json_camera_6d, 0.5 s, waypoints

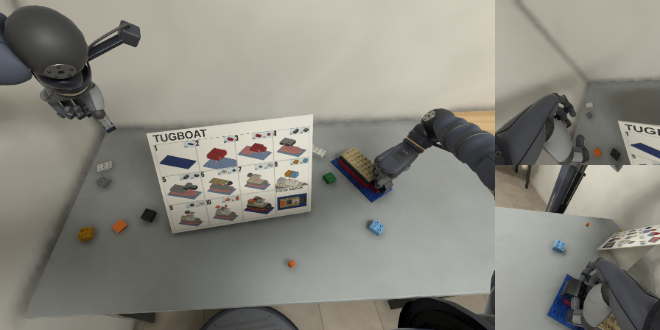R 427 59 734, 1 62 79, -86 40 -31, 16, tips 17 25 106, 17 67 109, 6 45 63, -10 43 56, -22 42 51. L -294 -87 472, 0 60 80, 73 54 -41, 22, tips 16 -21 107, 17 -73 107, 6 -44 74, -10 -40 66, -21 -39 60. Base. Camera 665, 0 -61 -79
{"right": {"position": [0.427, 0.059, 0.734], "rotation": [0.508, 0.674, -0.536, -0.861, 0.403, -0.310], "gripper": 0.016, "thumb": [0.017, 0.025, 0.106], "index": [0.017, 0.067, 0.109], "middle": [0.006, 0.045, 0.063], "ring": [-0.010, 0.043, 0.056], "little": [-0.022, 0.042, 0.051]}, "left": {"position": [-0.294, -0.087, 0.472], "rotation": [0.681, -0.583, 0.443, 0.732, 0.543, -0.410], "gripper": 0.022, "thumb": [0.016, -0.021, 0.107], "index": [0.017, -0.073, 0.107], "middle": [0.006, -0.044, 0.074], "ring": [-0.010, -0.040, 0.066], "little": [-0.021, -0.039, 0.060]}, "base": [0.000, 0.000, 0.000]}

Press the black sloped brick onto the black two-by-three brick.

{"right": {"position": [0.430, 0.063, 0.734], "rotation": [0.501, 0.676, -0.541, -0.865, 0.400, -0.302], "gripper": 0.001, "thumb": [0.018, 0.040, 0.101], "index": [0.020, 0.052, 0.101], "middle": [0.006, 0.045, 0.063], "ring": [-0.011, 0.043, 0.055], "little": [-0.021, 0.042, 0.051]}, "left": {"position": [-0.294, -0.087, 0.473], "rotation": [0.682, -0.587, 0.437, 0.732, 0.539, -0.417], "gripper": 0.023, "thumb": [0.016, -0.021, 0.107], "index": [0.017, -0.073, 0.107], "middle": [0.006, -0.044, 0.074], "ring": [-0.010, -0.041, 0.066], "little": [-0.021, -0.039, 0.060]}, "base": [0.000, 0.000, 0.001]}
